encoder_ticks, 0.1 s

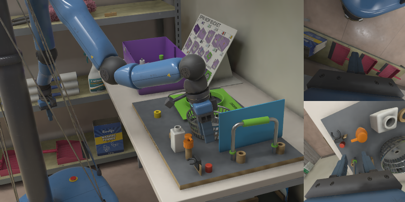R joints 66 34 74 5 -99 -45, 335 -742 915, 15 -12 -98, 34 94 -6, 44. L joints 92 -8 59 0 -52 0, 72 431 533, 0 0 -100, -100 -3 0, 0. Torso joints 682. Base. Camera -234 -1513 1487, 41 81 -43, 88 -47 -6
2800,2438,2895,2107,922,1536,44,3095,1961,2724,2048,1462,2045,0,682,0,0,2048

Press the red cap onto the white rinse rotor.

2831,2504,2723,2103,997,1549,44,3094,1961,2723,2047,1462,2045,0,683,0,0,2048
